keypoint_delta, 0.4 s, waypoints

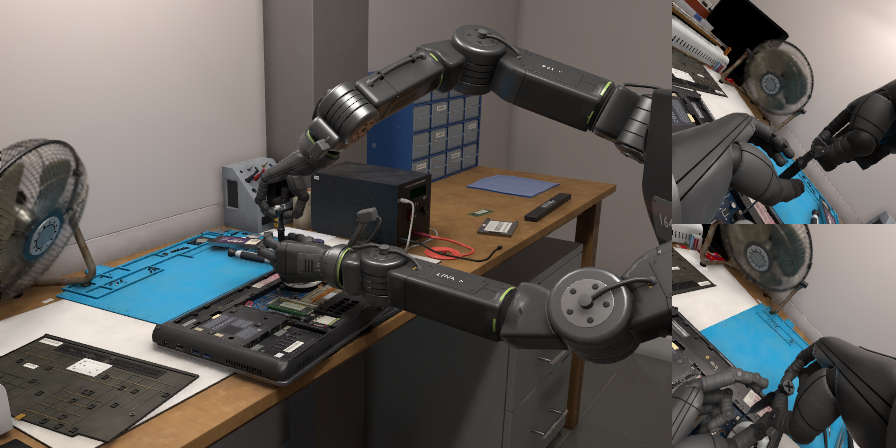R -87 312 1088, -7 100 -3, -91 -5 41, 2, tips 14 28 90, 16 48 91, 5 38 53, -9 36 47, -18 35 43. L -85 340 1080, -36 -1 93, 93 0 36, 23, tips 13 -22 105, 20 -57 106, 5 -57 105, -8 -34 55, -18 -33 50. Camera 450, 0 28 96, 100 0 0

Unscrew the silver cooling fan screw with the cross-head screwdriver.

R502499491484499510511499525t502513494i502487492m500500500r500499500l501499501 L500500500504501501495501498t500500500i500501500m500501500r500499500l500500500
